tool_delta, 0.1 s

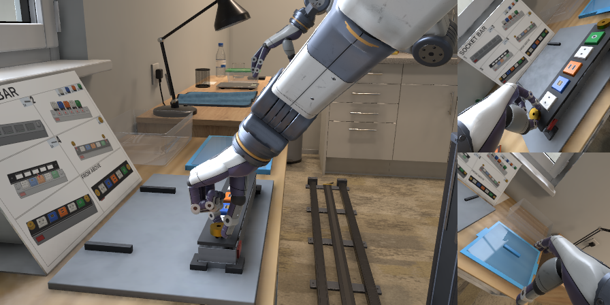R 134 132 1226, 0 100 0, -99 0 14, 96, tips 15 -12 123, 21 106 124, 4 106 125, -13 107 122, -28 104 102. L -12 291 597, -1 100 -2, 87 0 -49, 4, tips 4 -32 125, 26 -57 125, 6 -44 69, -10 -42 62, -22 -41 56. Base. Camera 368, 0 28 96, 100 0 0

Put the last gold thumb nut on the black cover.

R500501500 L498498500500500500499t494499499i506497500m500500500r500500499l500500500 B500500500
